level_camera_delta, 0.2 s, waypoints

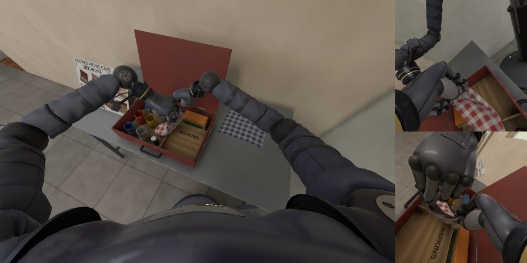R -87 483 419, -16 99 -5, -88 -12 46, 0, tips 14 40 125, 25 48 125, 6 50 126, -10 43 56, -22 42 51. L -119 456 335, 16 99 3, -91 13 40, 0, tips 14 -41 124, 25 -48 125, 6 -43 123, -10 -43 56, -22 -42 51. Base. Head -3 58. Camera 728, 0 85 53, 100 0 0

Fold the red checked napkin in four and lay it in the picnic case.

R503500498t505537480i493483492m498481488r500500500l501499501 L504501498500500501501t505468483i493517491m498511492r500501500l500500501 E500499
